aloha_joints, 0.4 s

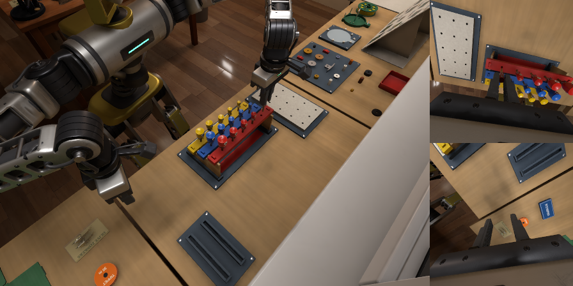R joints 103 74 -83 122 104 -105 -13, 340 -300 1023, 0 0 -100, 90 -44 0, 40. L joints 115 37 -109 100 109 -84 51, 444 149 991, 0 0 -100, -14 -99 0, 11. Torso joints 374. Base. Camera 635 -351 1527, -34 44 -83, 81 59 -2
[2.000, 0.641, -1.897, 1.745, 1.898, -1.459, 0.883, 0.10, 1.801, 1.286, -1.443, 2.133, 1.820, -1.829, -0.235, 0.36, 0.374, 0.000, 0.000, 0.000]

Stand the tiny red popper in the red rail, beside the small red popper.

[1.972, 0.643, -1.906, 1.760, 1.872, -1.431, 0.896, 0.06, 1.801, 1.286, -1.443, 2.133, 1.820, -1.829, -0.235, 0.36, 0.374, 0.000, 0.000, 0.000]
